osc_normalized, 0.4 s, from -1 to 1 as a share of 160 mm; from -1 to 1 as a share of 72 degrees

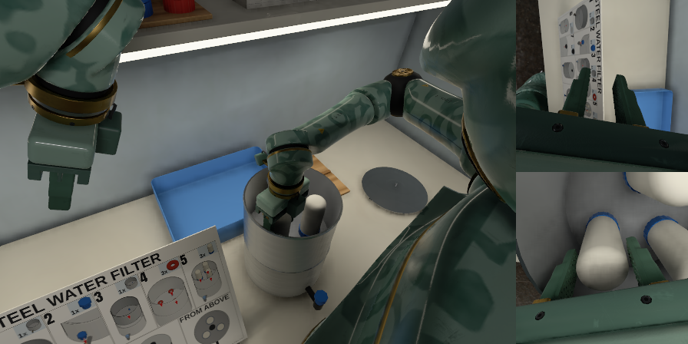R 342 -126 236, 0 0 -100, 4 -100 0, 56. L 416 192 521, 26 33 -91, 88 -46 9, 28. Base. Camera 91 196 784, 51 -51 -69, -68 -73 3

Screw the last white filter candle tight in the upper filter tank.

[0.000, -0.008, 0.004, -0.002, 0.006, 0.664, -0.03, 0.000, 0.000, 0.000, 0.000, 0.000, 0.000, 0.49, 0.000, 0.000, 0.000]
